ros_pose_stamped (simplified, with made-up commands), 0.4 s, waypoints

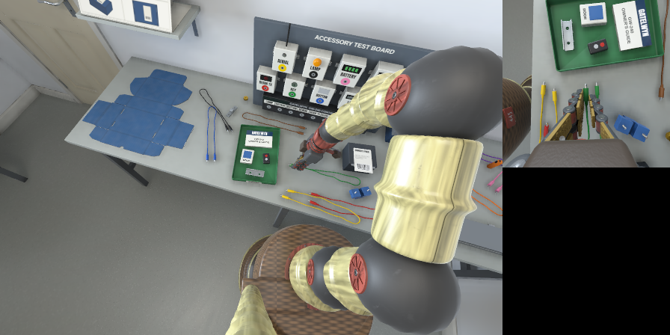R 450 18 88, 4 20 -98, 99 -17 1, 10. Base. Camera 38 194 907, 43 2 -90, 5 -100 0
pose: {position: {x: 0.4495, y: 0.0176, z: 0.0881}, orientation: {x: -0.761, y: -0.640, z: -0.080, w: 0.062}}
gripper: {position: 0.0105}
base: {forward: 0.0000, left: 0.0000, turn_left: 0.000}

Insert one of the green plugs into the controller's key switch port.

pose: {position: {x: 0.4573, y: 0.0206, z: 0.2383}, orientation: {x: -0.812, y: -0.572, z: -0.091, w: 0.066}}
gripper: {position: 0.0004}
base: {forward: -0.0001, left: 0.0000, turn_left: 0.000}
